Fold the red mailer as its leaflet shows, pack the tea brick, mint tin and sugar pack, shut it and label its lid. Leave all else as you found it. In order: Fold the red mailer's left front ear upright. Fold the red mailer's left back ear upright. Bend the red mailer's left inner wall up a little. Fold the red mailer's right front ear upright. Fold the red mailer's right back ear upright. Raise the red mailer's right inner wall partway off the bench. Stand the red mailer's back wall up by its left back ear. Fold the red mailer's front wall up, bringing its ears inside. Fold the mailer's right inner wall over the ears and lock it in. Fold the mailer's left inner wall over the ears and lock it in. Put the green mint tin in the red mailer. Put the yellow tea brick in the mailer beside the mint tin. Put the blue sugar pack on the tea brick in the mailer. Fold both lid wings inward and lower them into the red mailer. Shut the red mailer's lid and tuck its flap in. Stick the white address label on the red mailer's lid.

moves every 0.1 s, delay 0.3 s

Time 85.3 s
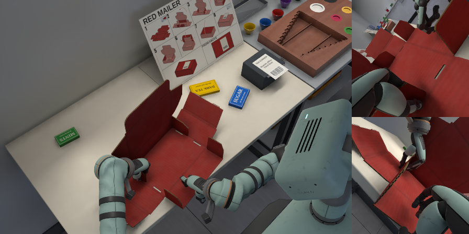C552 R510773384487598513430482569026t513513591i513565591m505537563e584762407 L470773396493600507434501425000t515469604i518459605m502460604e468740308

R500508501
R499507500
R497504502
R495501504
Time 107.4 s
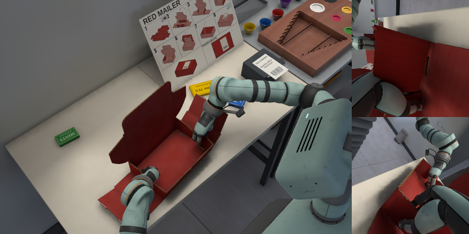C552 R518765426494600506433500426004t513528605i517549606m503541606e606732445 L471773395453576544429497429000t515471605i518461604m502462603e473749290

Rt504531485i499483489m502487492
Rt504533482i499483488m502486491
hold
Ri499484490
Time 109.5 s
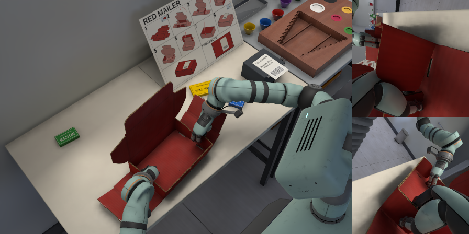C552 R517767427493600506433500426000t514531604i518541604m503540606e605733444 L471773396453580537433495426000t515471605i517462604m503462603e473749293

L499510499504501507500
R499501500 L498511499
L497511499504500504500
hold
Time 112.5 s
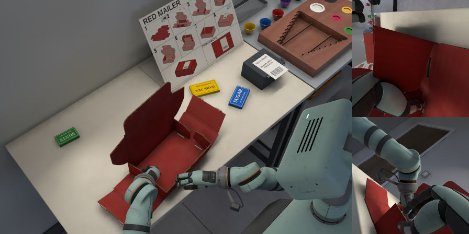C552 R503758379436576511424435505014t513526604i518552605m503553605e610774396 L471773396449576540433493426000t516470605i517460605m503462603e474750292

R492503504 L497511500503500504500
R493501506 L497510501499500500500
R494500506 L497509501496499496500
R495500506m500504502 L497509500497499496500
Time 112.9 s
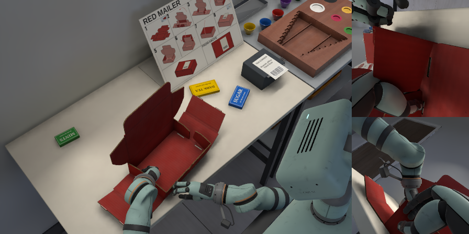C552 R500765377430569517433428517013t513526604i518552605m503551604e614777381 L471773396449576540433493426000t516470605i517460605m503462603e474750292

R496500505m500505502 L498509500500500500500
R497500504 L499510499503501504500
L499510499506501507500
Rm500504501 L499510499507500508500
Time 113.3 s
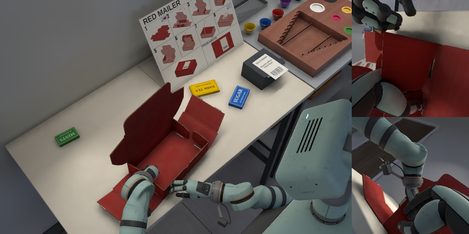C552 R498765378430569518433428517013t513526604i518552605m504551605e612776382 L471773396453581536433494426000t516471605i517461604m503462603e472748294

R500498502t500497500i500503501m500507501 L499511499507500508500
R506490503500497498500t500492500i500509500m500513500 L499511499505501506500
R511480505500494496500t500486500i500514500m500518499
R509471515500491494500t500487500i500513500m500515499
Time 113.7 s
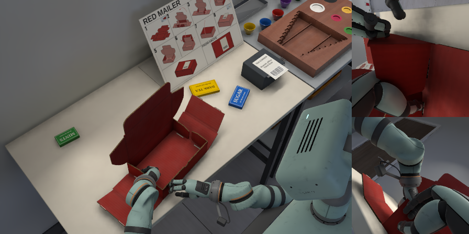C552 R497765379430569518433428517015t513526604i518553605m504553606e611776383 L471773396446573542433494426000t516471605i517461605m503462603e475751291

R504466525501490493500m500507499
R503469533501489493500m499500500e488476564
R505475539500488493500m500497500
R507481543500488492500
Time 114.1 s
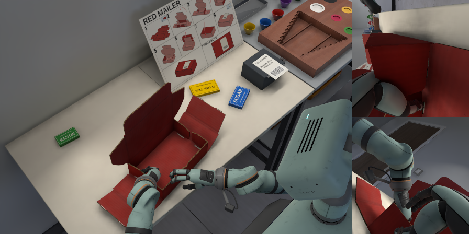C552 R501756383433574511427432509043t512513605i518566605m504571605e610775393 L471773396446572543433493426000t516471605i517461605m503462603e475751290

R507485545500489493500
R507487546500489493500
R507488544500489493500
R506490538500491494500
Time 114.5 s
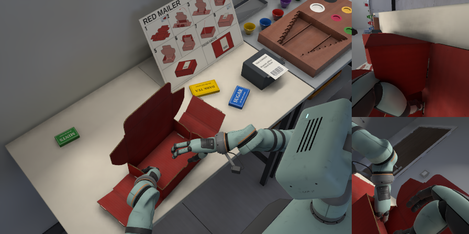C552 R504746401441581501419441495046t512510604i518568605m503569605e608761422 L471773396446572543433493426000t516471605i517461604m503462603e475752290

R504492530500493495500
R502495516
R500498504
hold
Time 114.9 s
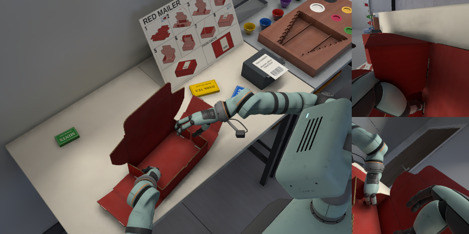C552 R507741419449586494416449482046t512510604i518568605m504569605e615739442 L471773396446572543433493426000t516471605i517461604m503462603e475752290

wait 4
R498500499
hold
R499499499
hold
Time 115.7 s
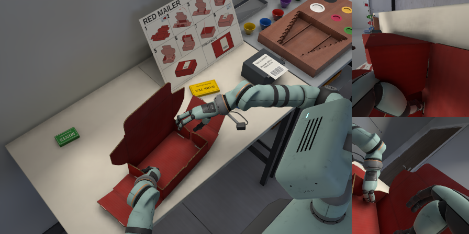C552 R507741422450586493416450481046t512510604i518568605m504569605e617734444 L471773396446572543433493426000t516471605i517461604m503462603e475752290

R501500502500499500500
R507501512500495500500e510492503
R513502524501490500500e516486505
R519503535501486500500e517488503
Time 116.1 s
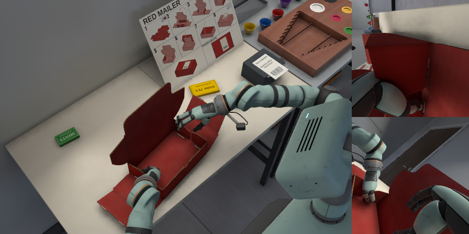C552 R507741421450586493416450480046t512510604i518568605m504569605e616734444 L471773396446572543433493426000t516471605i517461604m503462603e475752290

R523503542501484500500e512496500
R525502543501482500500
R524502542501481501500
R524503542501482501500
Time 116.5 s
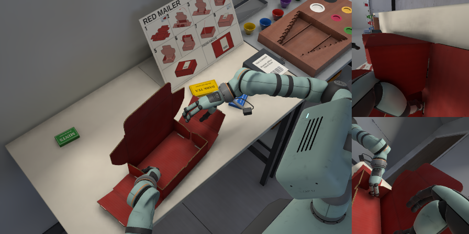C552 R514742434452587486420450466046t512510604i518568605m504569605e622730446 L471773396446572543433493426000t516471605i517461604m503462603e475751290

R523506542500483502500
R519516537497488505500e479511497
R514527528493493508500e475524490
R507533515494497506500e477526487
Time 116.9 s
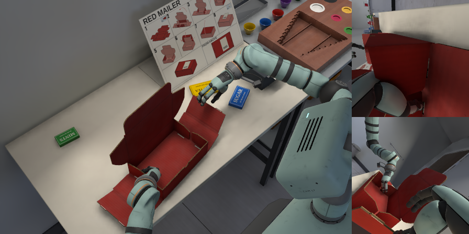C552 R525744453456586474433449446046t512510604i518568605m504569605e622729446 L471773396446572543433493426000t516471605i517461604m503462603e475751290

R500530504497499502500e482521488
R498519499e489513492
Re496504497
hold
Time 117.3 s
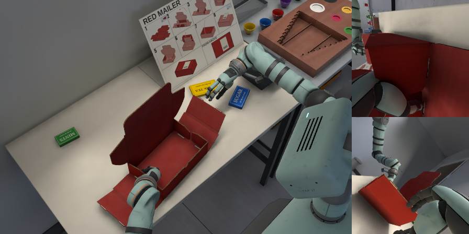C552 R530755463450578462445438445046t512510604i518568605m504569605e613737443 L471773396446572543433493426000t516471605i517461604m503462603e475751290

hold
hold
hold
hold
R499499500
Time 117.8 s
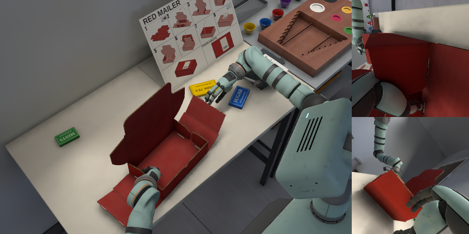C552 R530758463450578462444438445046t512510604i518568605m504569605e610740441 L471773396446572543433493426000t516471605i517461604m503462603e475751290

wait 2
R491497490
R482495480
R478496475
R476498472499500502500
R476500473495498506500
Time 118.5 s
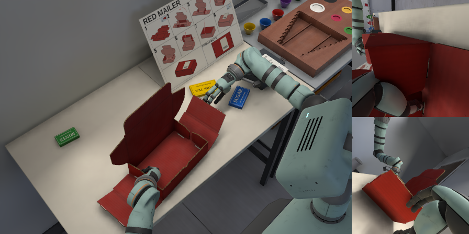C552 R528757460451578462444438445045t512510604i518568605m504568605e610740441 L471773396446572543433493426000t516471605i517461604m503462603e475751290

R477503475491496509500
R477503476492497508500
R478502476496498504500
R481499478501498499500
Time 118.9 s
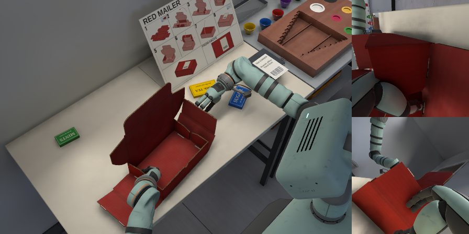C552 R518757449447573457449432447045t512510604i518568605m504568605e607745437 L471773396446572543433493426000t516471605i517461604m503462603e475751290

R483495481505498495500
R485494484506499494500i500502500
R486496485507499494500i500504500
R489499489511500492500i500505500
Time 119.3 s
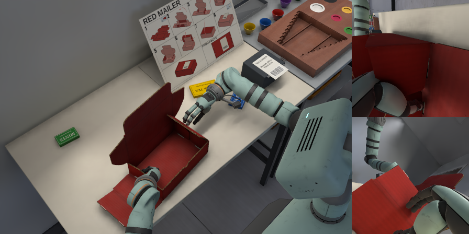C552 R510757439446570453453429448044t512510604i518565605m504568605e601749432 L471773396446572543433493426000t516471605i517461604m503462603e475752290

R492503494515502491500
R494505497516503491500
R495505498516503491500
R497505497517503493500
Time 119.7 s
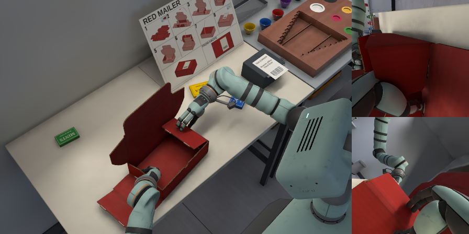C552 R505757434454581463447442438046t512510604i518569605m504568605e598747434 L471773396446572543433493426000t516471605i517461605m503462603e475752290

R498506498518503496500
R499506498518503498500i499499501
R499506498518504498500i499498501m500500501
R500508498518503500500
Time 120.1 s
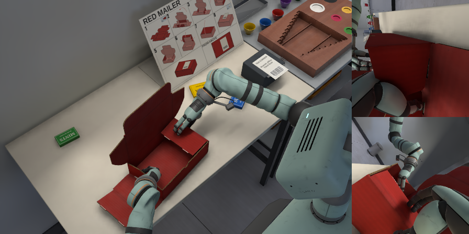C552 R504759433462592488439466429047t512510604i518571605m504569605e599744436 L471773396446572543433493426000t516471605i517461605m503462603e475752290

R501509498518502503500i500497500
R501509499517502504500i500497500
R501509499516502504500t500503500i501502500m500497500
R501509500514501506500t500508500m500491500
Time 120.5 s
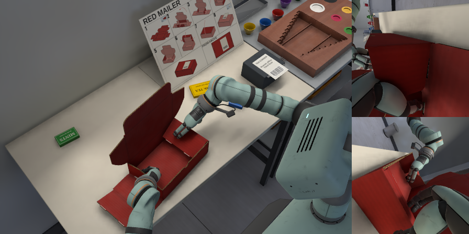C552 R504762433462591515435486425047t512510604i517570606m504569606e602744437 L471773396446572543433493426000t516471605i517461605m503462603e475752290

R501508502512501509500t500504500i501498500m500498500
R502508503511501510500t501505499i500494499m500499499
R502508504509500510500
R501506503506500506500t500505499i500493499m500497499
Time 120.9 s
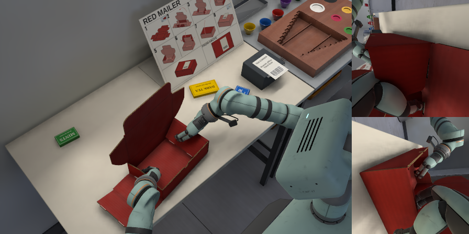C552 R505766434454581536434496425042t512514605i517572606m504566606e607749434 L471773396446572543433493426000t516471605i517461605m503462603e475752290

R501503503t500504500i500494500
R501502502t500505500i500493500m500496500
R500502502t500505500i500493500m500496500
R499504501501500499500t500506499i500492499m500495499
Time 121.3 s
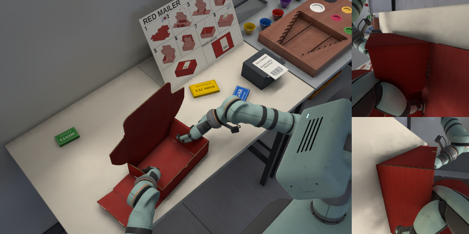C552 R505768435445571545434497425035t513519604i517568605m504565605e612755429 L471773396446572543433493426000t516471605i517461605m503462603e475752290

R499506500502500498500t500507498i500492499m500495499
R499508500502500497500t501507498i500491499m500494499
R498509500503500496500t501507499i500491499
R498509500506500494500t500506499i500490499
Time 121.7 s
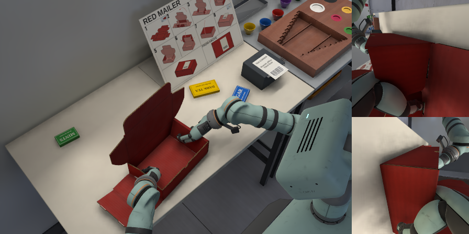C552 R506769435445570545434498425025t513524603i517563605m503561605e613755428 L471773396446572543433493426000t516470605i517461605m503462603e475752290

R498509499508501492500t501507498
R496509499510501491500t502509497i501490498m500496499
R496509499510500491500t502511497
Ri501488498m501494499
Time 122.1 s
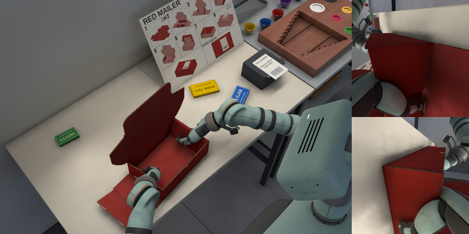C552 R505770434450571550435507425021t512526603i516562605m503559604e611755429 L471773396446572543433493426000t516470605i517460605m503462603e475751290

Rt502511497i501487498
R497509501503503496500t502512496
R498508502t502513495i501487497m501494498
R498507503502503497500
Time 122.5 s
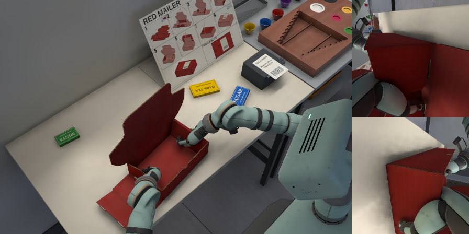C552 R505770434453569555437517424020t513528603i516562605m503559604e608753430 L471773396445572543433493426000t516471605i517460605m503462603e475752290

R498506503501503498500t502514495i501486497m500494498
R499505504501502499500
R499503504501502499500t502515494i501486496m500494498
R499503503500502500500t502516494
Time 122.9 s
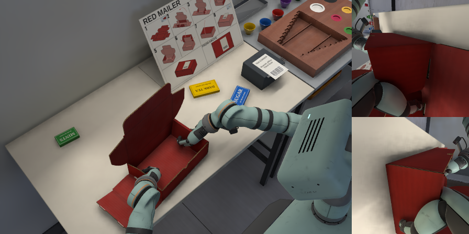C552 R505770434454570555436517425017t513529602i516560604m504557604e608753430 L471773396446572543433493426000t516470605i517460605m503462603e475752290

R499502503499501501500t502519492i501483495m500492498
R499501503t502520491
R500501503500500501500t502521490i500484495m500492498
R500501502t502523489i499484495m501492498
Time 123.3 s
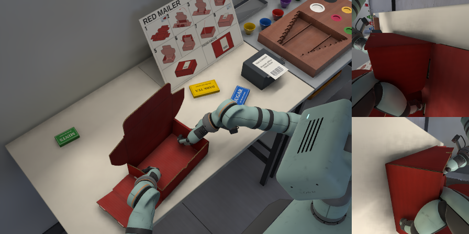C552 R506770435454570554435515425012t513531602i517556604m503555603e608753430 L471773396446572543433493426000t516470605i517460605m503462603e475752290

Rt503524488i499484494
Rt503525487i499483493m501491497
Rt503527486i499485494m500492497
R500501501499499502500i499484493 L498509500503500503500
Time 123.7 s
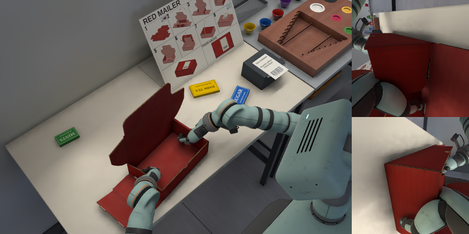C552 R506770435454570555434515426006t514533602i518551604m504551604e608753430 L471773396446572543433493426000t516470605i517460605m503462603e475752290

R500501502496499504500t502524487i499486494 L500503501503497501500
R501501503493499507500t502522489i499487495m500493498e509506494 L501497502503495498500
R502500502491498509500t502521490i499489496m500494498 L501496502503496499500
R503501500492498509500t503520491i499491497m500495498 Lt500476489i498515492
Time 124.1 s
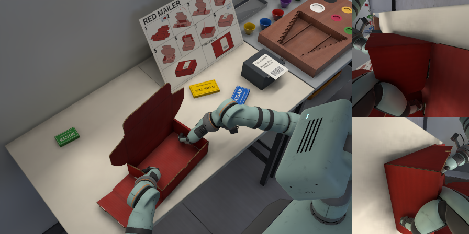C552 R506770435454571554434513426004t514533603i518550604m504549604e608753430 L471773395446573542433494426000t516470605i517460605m503462603e475752290

R502504499495498507500i500493498
R502508499498498504500t503521491i500494498m500496498
R501511499500498502500t504521491i500495498
R501513499501497501500t503520491i499492496m501495498
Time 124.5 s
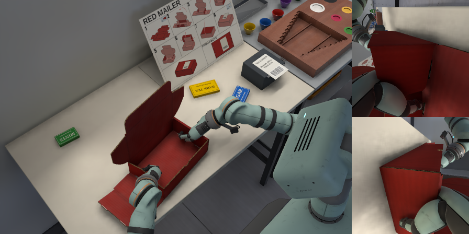C552 R506770436448572547433500426005t513531603i517547603m503549604e612755429 L471772396446573541437496423000t516470605i518460605m502461604e477753291

R500513499503497499500
R500512499506497498500t505519492
R499511499507497497500m500496498 Lt500477490i498516492
R499511499507498497500
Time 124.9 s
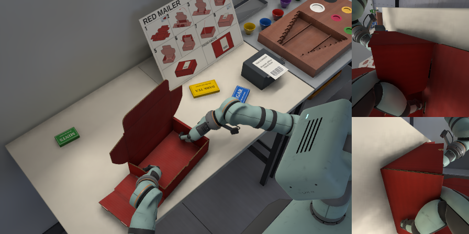C552 R506771436450573547432501426005t510531603i517547603m504548604e612755428 L472772396445573542437497422000t516469604i518459605m502461604e477753290

R500510499506498499500
R500510500
hold
hold
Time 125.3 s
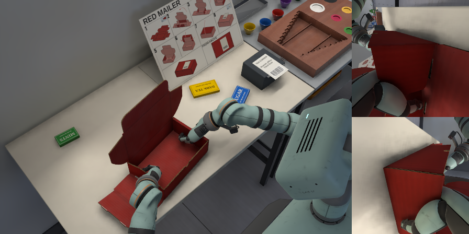C552 R506771436454572552434511426005t510531603i516548603m504548604e609754430 L471772396445572542437497423000t516469604i517459605m502461604e477753291

R499510500500500504500t502510497i500496499m500498499 Lt501469483i497523487m502509494
R498510499498500506500t499500500i500499500m500499500 Lt502465480i497525485m502510493
R498509498497500506500t500499500i500501500m500501500 Li497526484m502511493
R497509498497500507500t500500499i500503500m500502500 Lt502464479
R497509498497499508500t501500499i500504500m500504500
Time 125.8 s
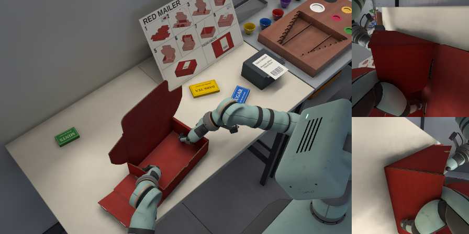C552 R506771435453572551434510425005t510530603i516548603m504548604e609754430 L471772396445572542437497423000t516469604i517459605m503461604e477753291

R498509498497499508500t501501499i500504500m500504500
R498509498496500508500t503494500i500510501m500510501
R498509499496500509500t504487500i501516502m500515501e506513486
R498510499497500509500t506482500i501519502m500517501
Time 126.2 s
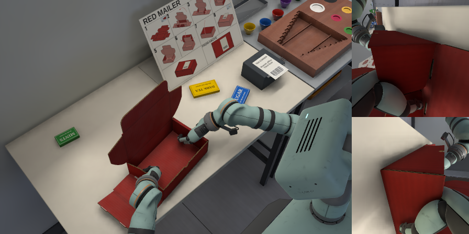C552 R505771434449573545434500425013t509524604i516550603m504550604e611755429 L471772396445572542437497423000t516469605i518460605m504462604e477753290

R498510499497500509500t505483500i501512501
R498511499497500509500t504487499
R499511499497500509500m500503500 Lt501472486i497519489m501508494
R499511500499500508500t501497500 Lt500490497i499507497m500503498
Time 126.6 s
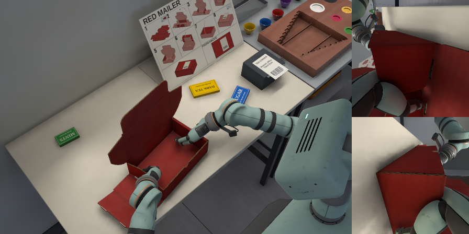C552 R504771433444573538434488426039t512513604i517565605m504564605e612757427 L471772396445572542437497423000t516469605i518460605m504462604e477753290

R499511500501500507500t501500500 L500499500t500501500i500499500m500499500
R500507501t499503501 L500497500t500501500m500499500
R500501501504500505500t498505500 L500495501t500501500i500498500m500498500
R500496501504500504500t498505500 L500493501t500501500i500498500m500498500
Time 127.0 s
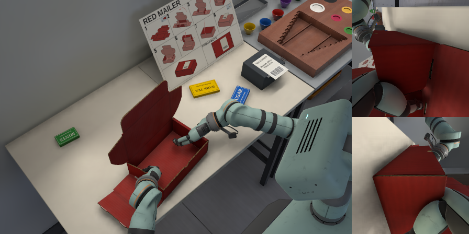C552 R503771432440573533435479427058t516500603i517570605m504570605e613758426 L471772396445572542437497423000t516470605i518459605m503461604e477753291

R500491500503499502500t498505500 L501491499500500499500t499504499i500493500m500492500
R501485499499498496500t498504500 L501486497497500493500t497510499i500486500m500486501
R503480498495497489500 L500481495494500487500t497514499i500482500m500483501e487484507
R503479498492496486500t499502501 L499479494493500485500t497514500i500482500m500482501
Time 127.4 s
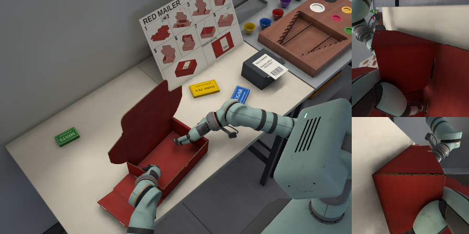C552 R503770433439572534435479427054t514504604i517570605m504571605e614758426 L471771396445572542437497423001t516472605i518457605m503459604e476753291

R503480499491496485500 L499478494493499484500t498508500
R503481499491497484500 L499478494492499484500t499503500m500492500
R503481499492497484500 L499479494492500484500
R502481498492496484500 L497480491494500483500
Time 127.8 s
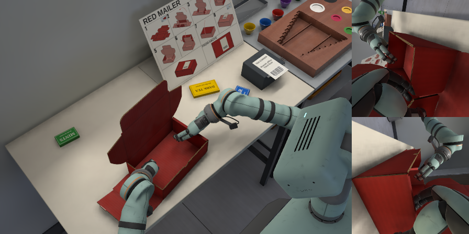C552 R504763432449582527435484425050t512508604i517570605m504571605e609749434 L471764394458583536437502423030t514484604i518440605m503442605e471747292

R500482496491496483500t500501500i500497500m500498501 L493482486495500483500
R493487488492498483500t500503500i500495500m500495501 L483488476499500483500
R486494480493499484500m500495500 L474495466502500483500e502502472
R483508476494499485500t500504500 L469499461504501484500
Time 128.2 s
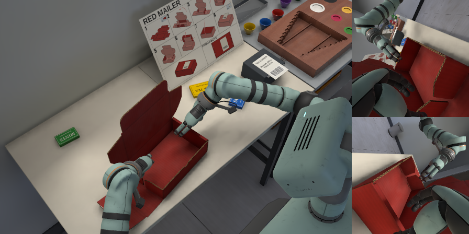C552 R506756432470594514436491424050t512508605i517570605m504571605e601736442 L471755391480594527439509421040t513487604i518434605m503434605e465737293

R484523478495499488500i500497500 L468502460504501484500
R491537487497500494500t501512498i500492499m500496499 L470509462504500485500
R499545496499500498500t500502500i500499500m500499500 L475517467504500487500
R503534500t500499500i500502500m500501500 L485523480502501492500
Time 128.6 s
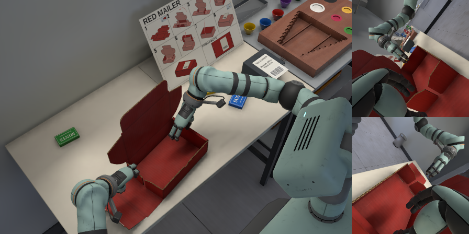C552 R501755424494600503437499423042t512511605i517566605m504566605e587727442 L461752378504596529443526422041t513487604i518434605m503434605e465736282

R502517501 L495526492
R501510501 L500517497
R501509500
R502506499i500501500 L502500500
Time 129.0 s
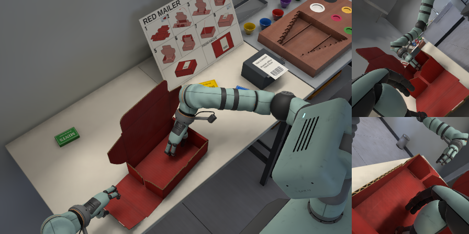C552 R499771420501600500437500422035t513516604i517563605m504564605e584733437 L451759364522591535448541425041t513487604i518434605m503434605e468738274

R502506500
Ri501503501m500500501
hold
hold
